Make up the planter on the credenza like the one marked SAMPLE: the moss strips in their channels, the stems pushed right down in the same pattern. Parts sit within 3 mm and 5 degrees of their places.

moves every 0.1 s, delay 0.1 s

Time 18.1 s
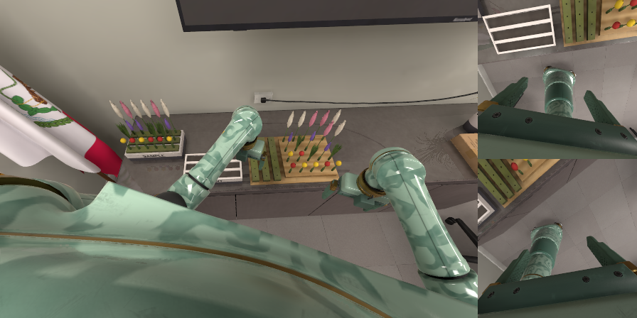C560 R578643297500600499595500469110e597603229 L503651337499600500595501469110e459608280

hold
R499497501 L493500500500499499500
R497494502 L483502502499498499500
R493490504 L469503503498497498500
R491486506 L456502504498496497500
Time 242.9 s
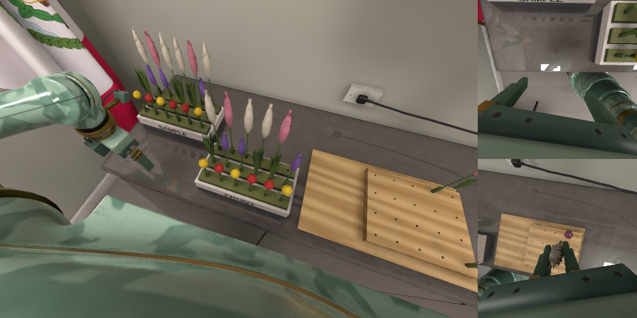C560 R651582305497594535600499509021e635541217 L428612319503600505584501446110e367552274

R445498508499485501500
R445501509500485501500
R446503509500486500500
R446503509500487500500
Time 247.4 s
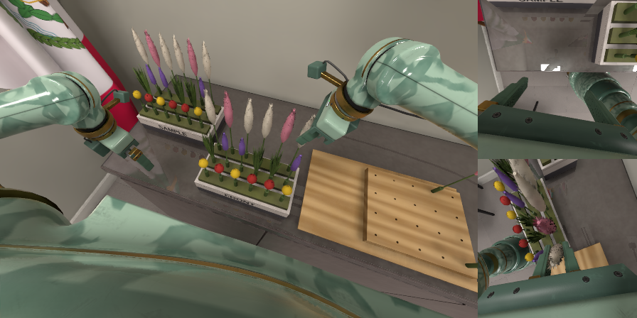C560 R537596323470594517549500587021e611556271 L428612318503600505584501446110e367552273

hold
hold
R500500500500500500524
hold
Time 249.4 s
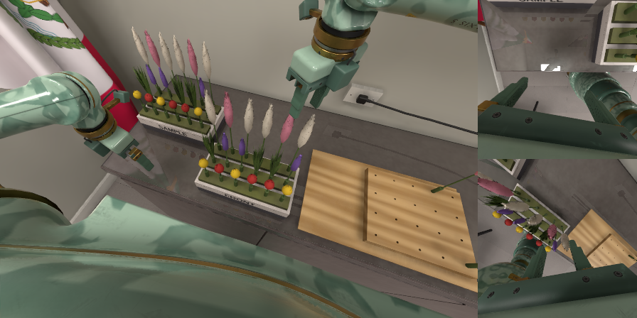C560 R532574324499600502587500550045e594522285 L428612318503600505584501446110e368552273

R487497503499510500500
R492498502500506501500
hold
R500500500500500500500
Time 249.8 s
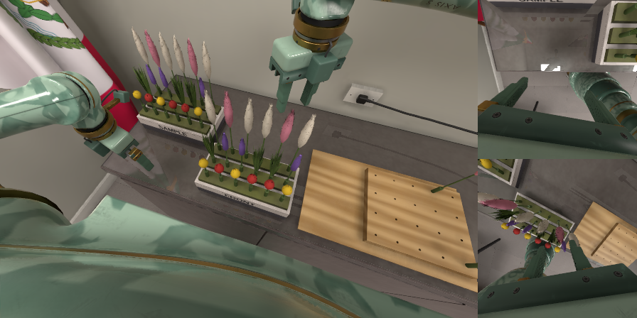C560 R526572326500600500594500535045e588518287 L428612318503600505584501446110e368552273

hold
hold
R495500502500504500500
R489500505500509500500
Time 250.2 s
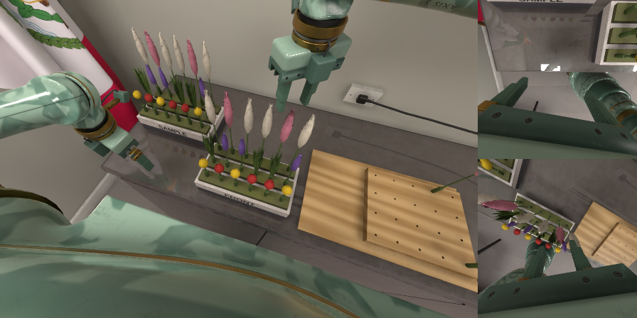C560 R526573326500600500594500535045e588518287 L428612318503600505584501446110e367552273

R484500506500513500500
R482500507501516500500e483498506
R481500508501517500500
R480501508500517500500
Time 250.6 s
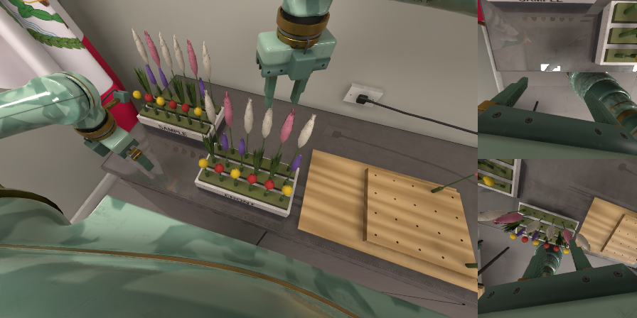C560 R520573329500600500599500517045e581517290 L428612318503600505584501446110e368552273

R476501508500517501500
R473501509500517501500
R472501510501517500500
R473500510501516500500
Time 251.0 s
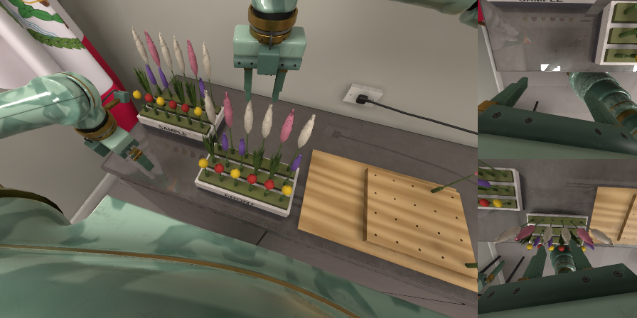C560 R509574333500600499599500490045e569515292 L428612319503600505584501446110e367552274

R475499510501517500500
R478498509500517501500
R480498508500517501500
R482498507501516500500e477504500
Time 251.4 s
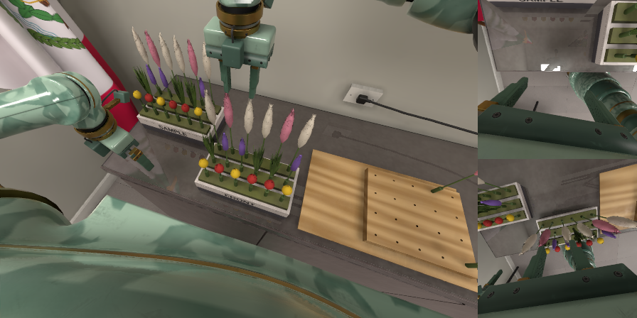C560 R497573337500600499592500462045e553515293 L428612319503600505584501446110e368552274

R485498505501514500500e482508501
R488498504500512500500e485508500
R493499502500507500500e492505499
hold
